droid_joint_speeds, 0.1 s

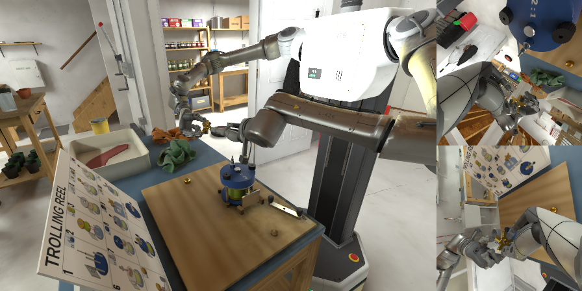R joints 58 58 -66 94 142 -46 50, 595 -94 236, -50 87 0, 61 35 -71, 9, tips 15 30 134, 18 63 135, 7 49 68, -11 46 60. L joints 47 48 -56 116 110 -34 -160, 568 -40 237, 50 -86 -3, 77 43 48, 22, tips 14 -24 134, 16 -77 135, 6 -47 81, -11 -43 71. Torso joints 803. Base. Camera 852 558 498, -39 -82 -43, -89 44 -4

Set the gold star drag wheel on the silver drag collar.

[0.00, 0.00, 0.00, 0.00, 0.00, 0.00, 0.00, 1.00, 0.000, 0.000, 0.000, 0.000, 0.000, 0.000, 0.000, 0.000, 0.000, 0.000, 0.000, 0.000, 0.01, -0.17, -0.03, -0.11, -0.15, 0.07, -0.09, 0.79, 0.000, 0.000, 0.000, 0.000, 0.000, 0.000, 0.000, 0.000, 0.000, 0.000, 0.000, 0.000, 0.000, 0.000, 0.000, 0.00]
